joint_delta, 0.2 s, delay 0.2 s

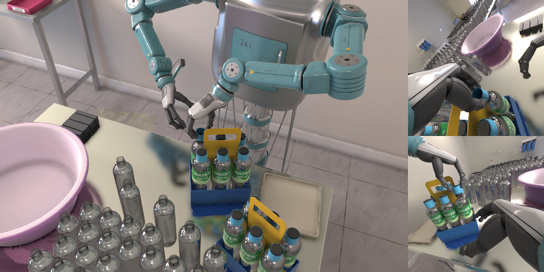R joints 28 69 -68 123 30 -8 89, 346 -131 166, -9 81 -57, 99 11 0, 77, tips 15 1 124, 22 93 125, 4 92 125. L joints 96 20 -104 108 54 -60 71, 453 -17 246, 0 0 -100, -86 51 0, 28, tips 15 -25 125, 21 -67 125, 4 -68 125. Torso joints 442. Base. Camera 1123 385 1003, -61 -36 -71, -52 85 2

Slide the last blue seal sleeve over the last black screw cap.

R500500500500500500500501t500499499i500500500m500500500 L491499496497488503503485t500494499i500504499m500503499 B500500500
